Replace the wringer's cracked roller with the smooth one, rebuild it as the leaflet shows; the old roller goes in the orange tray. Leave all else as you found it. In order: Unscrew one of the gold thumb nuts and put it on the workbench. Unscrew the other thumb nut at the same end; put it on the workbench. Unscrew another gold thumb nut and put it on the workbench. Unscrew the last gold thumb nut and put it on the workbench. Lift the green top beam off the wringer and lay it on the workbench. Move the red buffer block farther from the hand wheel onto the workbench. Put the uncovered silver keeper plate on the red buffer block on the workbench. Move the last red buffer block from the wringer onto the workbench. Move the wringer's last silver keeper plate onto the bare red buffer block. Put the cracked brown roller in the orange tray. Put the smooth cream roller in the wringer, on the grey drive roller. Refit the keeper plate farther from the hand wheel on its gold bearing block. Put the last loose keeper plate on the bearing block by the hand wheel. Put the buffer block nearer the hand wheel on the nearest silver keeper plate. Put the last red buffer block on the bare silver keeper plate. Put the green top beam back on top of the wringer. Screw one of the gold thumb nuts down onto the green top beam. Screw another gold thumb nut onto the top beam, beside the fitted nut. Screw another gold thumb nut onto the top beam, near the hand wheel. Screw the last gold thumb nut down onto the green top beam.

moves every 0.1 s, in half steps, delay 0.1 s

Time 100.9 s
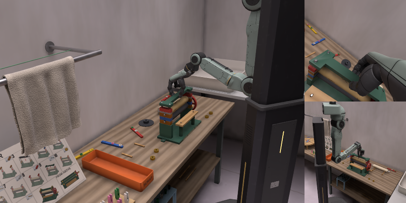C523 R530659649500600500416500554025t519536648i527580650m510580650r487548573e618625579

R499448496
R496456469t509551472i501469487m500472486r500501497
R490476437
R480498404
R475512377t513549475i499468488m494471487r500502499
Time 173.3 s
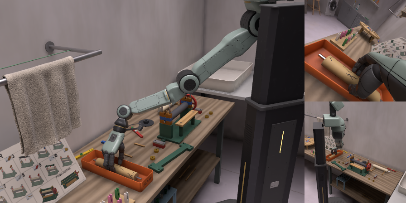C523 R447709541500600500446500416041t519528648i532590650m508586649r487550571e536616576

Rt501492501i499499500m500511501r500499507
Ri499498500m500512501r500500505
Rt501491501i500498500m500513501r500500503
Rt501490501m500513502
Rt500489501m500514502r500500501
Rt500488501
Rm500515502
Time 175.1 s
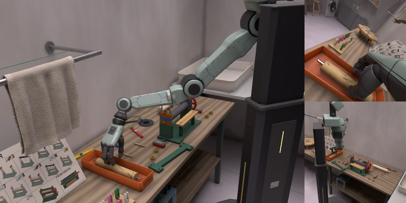C523 R447699541500600500446500416048t520523649i531588650m508591650r487549580e542622577

Rt500498500i500501500m500499500
R499500497r500500501
Rt500499500
hold
hold
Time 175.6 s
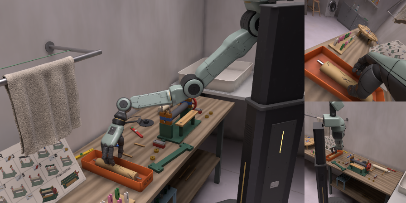C523 R446699541500600500446500416045t520524649i531588650m508588650r487548580e542622576

R500498500
R500490500e502492501
R500484500e502486501
R500488500e500488500
Re500496500
hold
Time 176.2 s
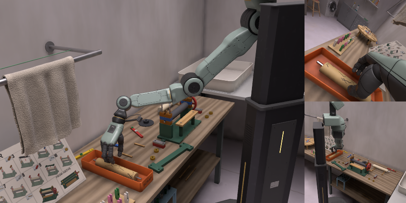C523 R446697541500600500446500416045t520524649i531588650m508588650r487548580e542620576

hold
R507478517500504500500t500498500i500502500m500502500
R515458537500508500500t500495500i500506500m500506500
R530462567500514500500t500492500i500509500m500509500
R539478596500518500500t500492500i500508500m500508500
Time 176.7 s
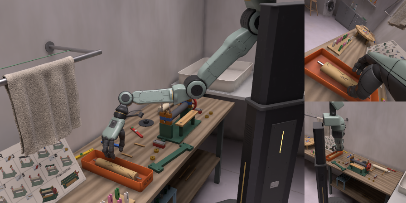C523 R449690549500600500441500419056t519519649i531594650m508594650r487548580e549627580

R547492614500520500500
R549500621501522498500
R550504623501524498500
R549502623501526498500
R550502623501528498500
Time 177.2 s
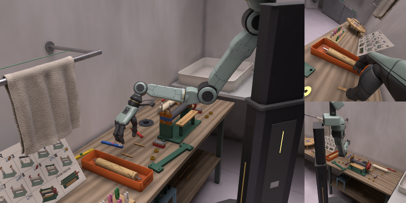C523 R461689577499600500427499432065t519514649i531598650m508599650r487548580e563637589

R550502623501530498500
R550502623501530498500
R548500625501532498500
R549500623501532498500
R550502623501532498500
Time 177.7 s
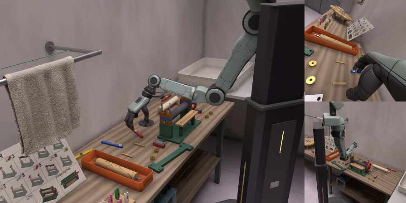C523 R475689614499600499409499458065t519514649i531598650m508599650r487548580e579643598

R550502623503532499500
R550502625503534499500
R550502625503534499500
R549502623501532498500
R549500623501532498500
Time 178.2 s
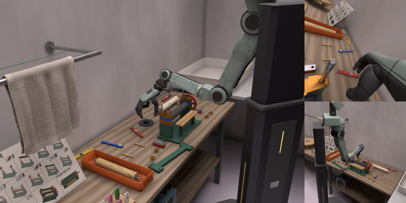C523 R488689648500600499401499487065t519514649i531598650m508599650r487548580e585644605

R549500623503534499500
R550500623503532499500
R550500623501532498500
R549500623503532499500
R549502623503530499500
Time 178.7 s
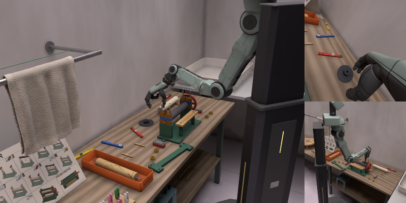C523 R502689681500600499402500518065t519514649i531598650m508599650r487548580e587641616

R549500623502528501500
R549500623502528501500
R549500621503526499500
R547502620501524498500
R546512613501522498500
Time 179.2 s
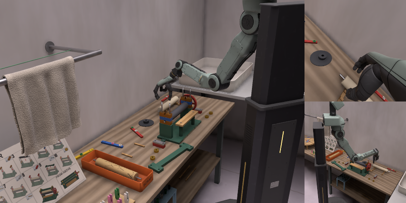C523 R515690715500600499409500542066t519514649i531598650m508599650r487548580e586633632

R541524603503520499500
R530540578504516501500
R519554549502512501500
R509544522503508499500
R504518508
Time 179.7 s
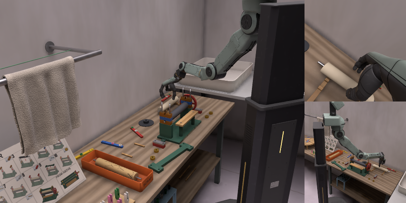C523 R522700733500600499416501554066t519514649i531598650m508599650r487548580e585624645

hold
hold
R498522499t500504500i500498500m500497500
R497546501t500505500i500495500m500495500
R497552501m500495500
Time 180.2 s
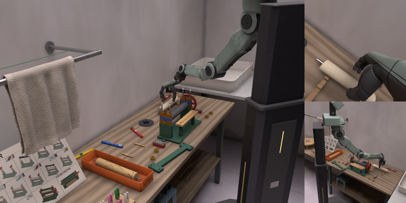C523 R522704733500600500416500554062t519516649i531597650m508597650r487548580e585623646

R500546500t500504500i500499500m500499500r500500499
R500534500t500501500i500499500m500499500
R500520500t500501500i500498500m500498500
R500508500t500499500i500499500m500499500
Rr500500501
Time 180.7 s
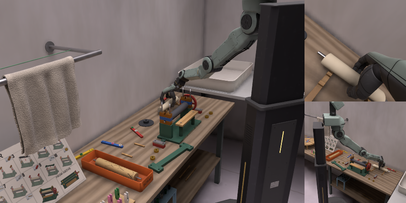C523 R522713733500600500416500554054t520520649i531593650m508593650r487548579e582616652

hold
hold
hold
R501502498
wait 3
R502500501t500504500i500496500m500496500
Rt500507500i500493500m500493500
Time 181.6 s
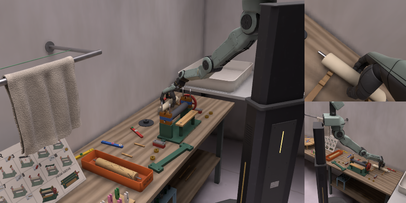C523 R522714733500600500416500554053t520520649i531592650m508592650r487548580e582616652

Rt500510500i500490500m500490500
Rt500511500i500490500m500490500
Rt500511500i500490500m500490500
Rt501509498i499495499m500495498r500500499
R501500498t503531489i498485495m499486493r500500497
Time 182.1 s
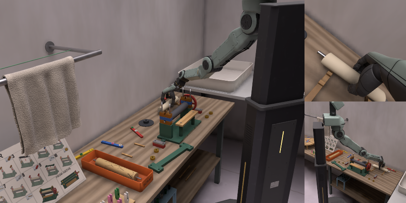C523 R522713733500600500416500554036t520527650i531583651m508583651r487548580e582616652

Rt506551477i497476491m499476488r500500496
R500488500t507554473i497472489m499473487r500500496
R499468502t507554473i497469488m499471486r500500497
R499452504i496469489r500500497
R500438500r500500497
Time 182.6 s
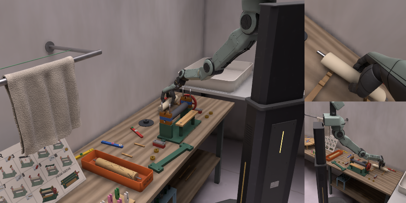C523 R522709733500600500416500554033t520531648i532582650m511583650r487549574e584621648

R500430494i495470489m495470486r500501497
R501424492r500501497
R501422490
R500416481r500501497
R502410471
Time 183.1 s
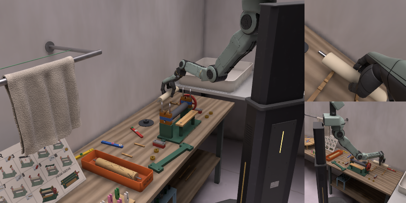C523 R522689730500600501416500554033t520531648i531583650m505582650r487550570e587629640

R502410463
R504416451r500501499
R506420441
R506424428
R505428417
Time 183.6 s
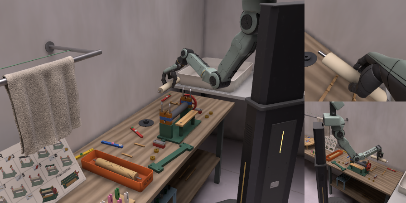C523 R524669718500600501416499554033t520531648i531583650m505582650r487551568e589634633

R506436403
R508444391
R510454381
R509462376
R510472374
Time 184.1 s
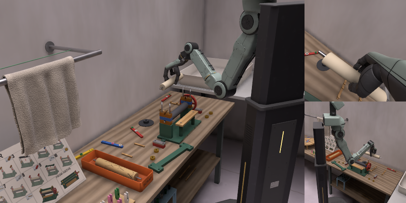C523 R527654686500600501416499554033t520531648i531583650m505582650r487551568e594644613

R510480372
R512486375
R511490383
R508500403
R505514432i496468488
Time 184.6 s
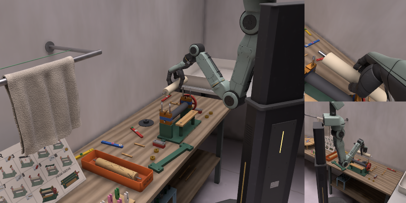C523 R530651657500600501416499554033t520531648i531583650m505582650r487551568e601649597

R502518463
R498508487
hold
R500496500
hold
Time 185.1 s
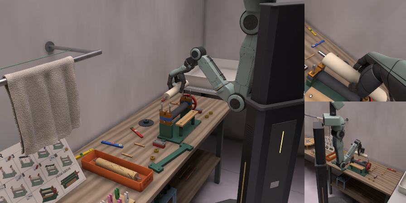C523 R530654650500600500416500554033t520531648i531582650m505582650r487551568e606650590

R501506498
R499522497
R499542497
R499558497t506553474
R501562498
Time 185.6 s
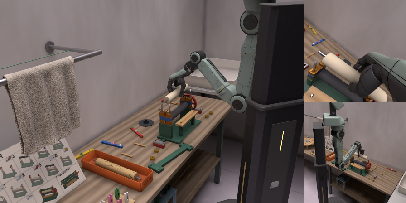C523 R530662649501600500416501554033t520531648i531582650m505582650r487551568e609650588

R501556498
R500542500
R500526500
R502512501
hold
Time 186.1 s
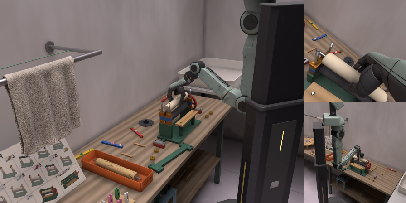C523 R530675649500600500416500554033t519531648i531582650m505582650r487551568e615651582

hold
hold
hold
R500498500500502500500
R500500500
R500508500
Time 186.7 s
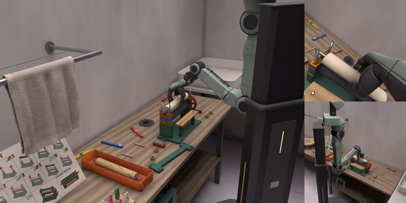C523 R530675649500600500416500554033t519531648i531582650m505582650r487551568e615651582

R500516500
R503518499
R503514499
R500510500
R500506500
